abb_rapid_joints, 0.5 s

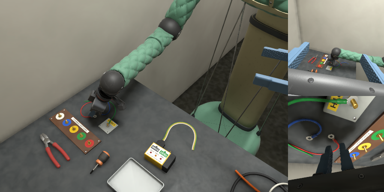R joints 23 10 -26 83 -9 -88 67, 848 -193 818, 36 -34 -87, 70 72 0, 17. L joints 3 39 9 127 106 -58 130, 626 285 1271, 41 -91 -7, -91 -40 -11, 110. Torso joints 883. Camera 1057 433 1585, -42 -54 -73, -79 61 0
T_ROB_R: MoveAbsJ [23.0,10.1,-26.1,83.3,-8.8,-88.0,66.9], vmax, fine, tool0;
T_ROB_R: g_MoveTo 16.6;
T_ROB_L: MoveAbsJ [2.9,39.3,9.0,126.7,106.3,-58.1,130.2], vmax, fine, tool0;
T_ROB_L: g_MoveTo 110.0;
Set_torso [883.1];

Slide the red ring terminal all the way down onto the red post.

T_ROB_R: MoveAbsJ [23.2,10.1,-25.8,80.4,-8.4,-84.6,66.7], vmax, fine, tool0;
T_ROB_L: MoveAbsJ [2.9,39.3,9.1,126.7,106.3,-58.1,130.2], vmax, fine, tool0;
